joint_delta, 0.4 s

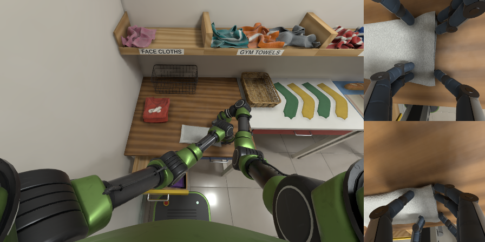R joints 14 26 59 44 -95 97, 579 -261 791, -20 12 -97, -28 -96 -6, 40, tips 0 -29 145, 12 27 146, -12 28 146. L joints -49 33 51 21 -63 116, 483 -246 793, 20 16 -97, -23 -95 -21, 39, tips 0 28 145, 12 -28 147, -12 -28 147. Torso joints 647. Base. Head 0 57. Camera 103 -2 1640, 54 0 -84, 0 -100 0

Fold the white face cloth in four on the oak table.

R501502489506505494493t500504500i500497501m500496500 L501504487497504498494t500497501i500504500m500504500 B500500500
